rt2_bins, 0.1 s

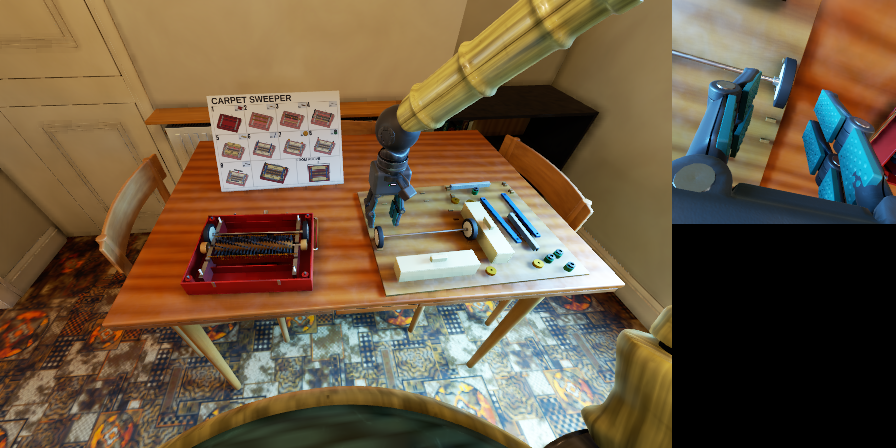R 627 -205 892, 1 1 -100, 3 100 1, 50. Base. Head -8 44. Camera 131 -13 1372, 71 -11 -70, -15 -99 0

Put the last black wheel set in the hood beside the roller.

0 128 128 123 128 129 128 178 128 128 128 128 128
